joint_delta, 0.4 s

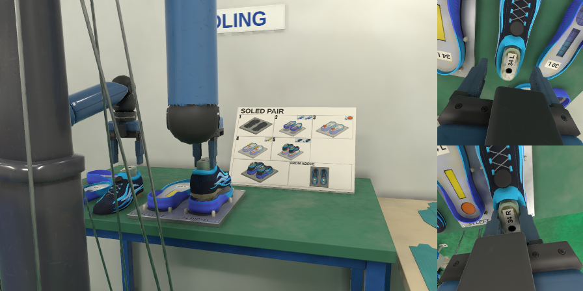R joints -28 -12 122 0 -110 16, 322 -90 993, 0 -1 -100, 20 -98 1, 32. L joints -3 -16 122 0 -106 -161, 331 201 975, 0 0 -100, -26 96 0, 75. Torso joints 842. Base. Camera -522 -598 1205, 86 48 -17, 48 -88 -2

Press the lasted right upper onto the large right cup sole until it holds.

R501495500501513494488 L502496482500521498481 B500500500
